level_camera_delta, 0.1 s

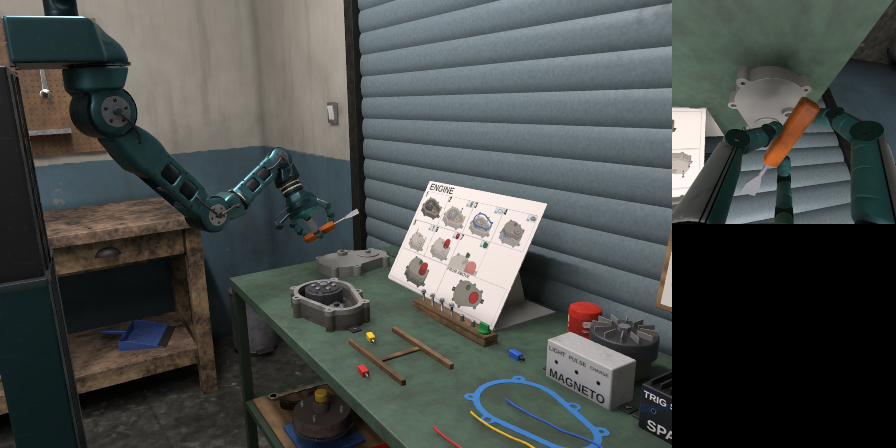R -68 391 1525, 38 82 43, -21 -37 90, 51, tips 0 -10 154, 39 23 153, -40 23 153. Base. Camera 520, -1 24 97, 100 5 0

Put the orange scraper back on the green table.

R498505485484472500485t500517491i496497499m504497500
